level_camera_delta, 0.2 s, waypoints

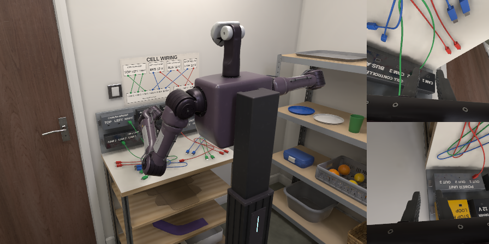R 296 580 1622, -50 64 58, -76 -1 -65, 26. L -263 622 1369, -51 80 31, -52 1 -85, 28. Base. Camera 792, -1 36 93, 100 2 0

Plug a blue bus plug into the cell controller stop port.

R500500500 L507520488498482497500
